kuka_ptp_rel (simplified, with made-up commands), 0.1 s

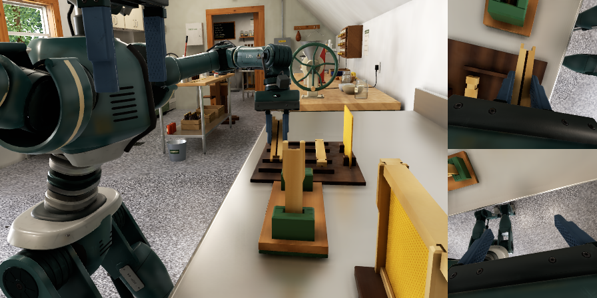R joints 163 72 -124 113 -56 116 -137, 298 -353 1206, -1 0 -100, -1 -100 0, 110. L joints 105 61 -100 116 -75 78 -36, 404 207 1006, 1 -24 -97, -100 -1 -1, 27. Torso joints 395. Base. Camera 478 -732 1224, -22 94 -25, 98 21 -4

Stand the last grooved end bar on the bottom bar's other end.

R: PTP_REL {A1 0.01, A2 0.09, A3 -0.01, A4 0.03, A5 -0.05, A6 0.02, A7 -0.03}
L: PTP_REL {A1 2.60, A2 -4.62, A3 -1.78, A4 -1.12, A5 -0.28, A6 2.17, A7 3.20}
L: GRIP(17.0)
